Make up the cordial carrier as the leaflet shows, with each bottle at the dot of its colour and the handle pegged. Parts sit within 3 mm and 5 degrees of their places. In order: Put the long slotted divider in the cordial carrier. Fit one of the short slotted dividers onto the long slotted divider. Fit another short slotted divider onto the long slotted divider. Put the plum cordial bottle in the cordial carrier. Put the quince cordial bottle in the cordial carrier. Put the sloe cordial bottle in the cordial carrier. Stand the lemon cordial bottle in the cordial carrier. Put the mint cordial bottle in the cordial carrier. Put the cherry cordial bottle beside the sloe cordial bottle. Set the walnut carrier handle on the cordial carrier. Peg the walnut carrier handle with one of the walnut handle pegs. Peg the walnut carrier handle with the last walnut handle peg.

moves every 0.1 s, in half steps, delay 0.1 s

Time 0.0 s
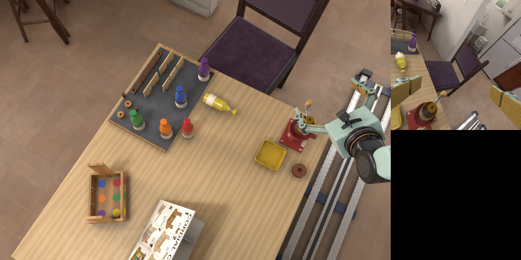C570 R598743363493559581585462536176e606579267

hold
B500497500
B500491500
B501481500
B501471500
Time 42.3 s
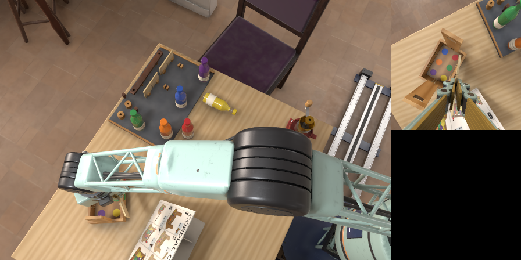C570 R425779290502600501590498544004e522626276

R437542505
R452530507501498505500
R464520509
R476516509
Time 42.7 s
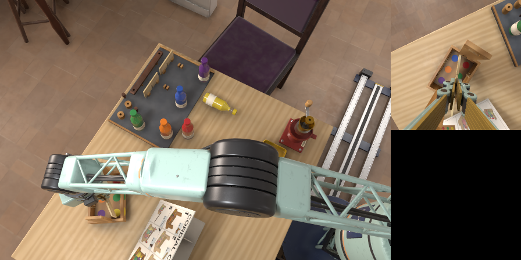C570 R413787291502600500588498547004e514642277

hold
R496502502
hold
hold
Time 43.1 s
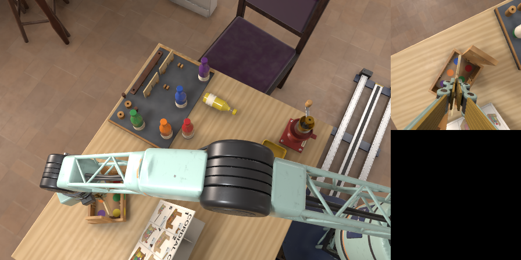C570 R411788292500600501588500547004e512645277

hold
R500502500500506500500
R500506500499514502500
R500510500499522502500
R502510501500528500500
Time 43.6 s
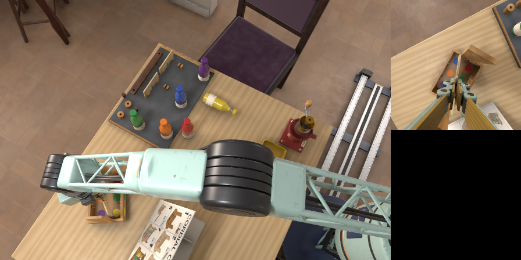C570 R411789292500600501591500542004e512645277

R500510500500532500500
R500510500500532500500
R500512500500528500500
R500512500500522500500
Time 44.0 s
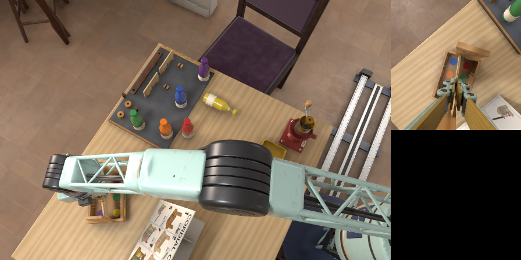C570 R411791292500600501598500521004e512646277

R500510500499516502500
R500508500499510502500
R500508500
R499510502
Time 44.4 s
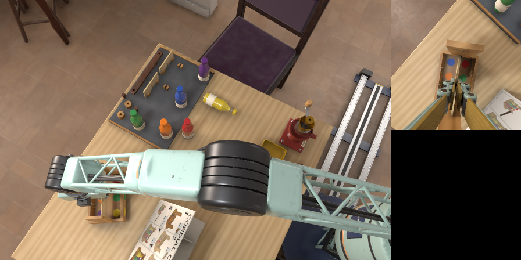C570 R411793292499600500600501508004e511647278

R499510502
R500510500
R500512500
R500512500
